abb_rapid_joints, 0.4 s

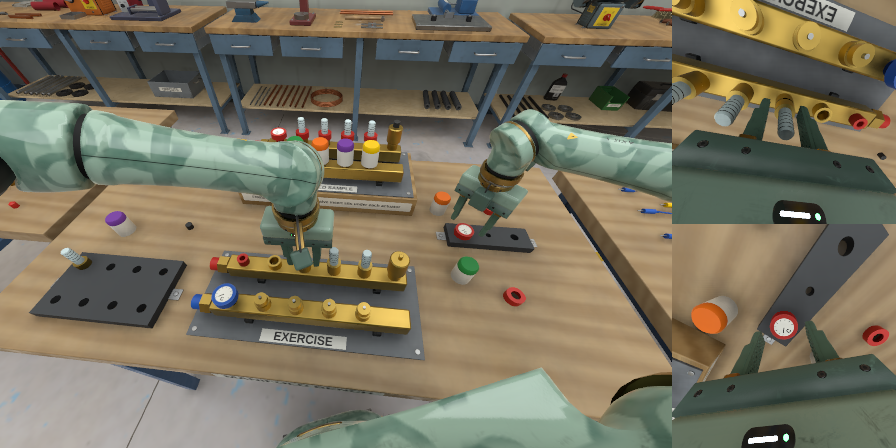R joints 81 73 -86 105 -127 97 63, 430 -404 940, 0 0 -100, -87 -50 0, 58. L joints 106 6 -110 98 120 -84 96, 408 -21 964, 2 2 -100, 29 96 2, 39. Torso joints 349. Base. Head -14 50. Camera 137 -19 1381, 62 -15 -77, -24 -97 0
T_ROB_R: MoveAbsJ [80.5,73.1,-85.7,105.1,-126.6,96.7,63.0], vmax, fine, tool0;
T_ROB_R: g_MoveTo 57.5;
T_ROB_L: MoveAbsJ [105.7,5.8,-110.4,97.7,120.3,-83.9,96.5], vmax, fine, tool0;
T_ROB_L: g_MoveTo 38.6;
Set_torso [348.8];
Set_base [0.0,0.0,0.0];
Set_head [-13.8,49.9];

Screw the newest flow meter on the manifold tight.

T_ROB_R: MoveAbsJ [80.5,73.1,-85.7,105.0,-126.5,96.6,62.9], vmax, fine, tool0;
T_ROB_L: MoveAbsJ [109.5,4.3,-114.7,97.6,122.4,-78.3,122.3], vmax, fine, tool0;
T_ROB_L: g_MoveTo 22.0;
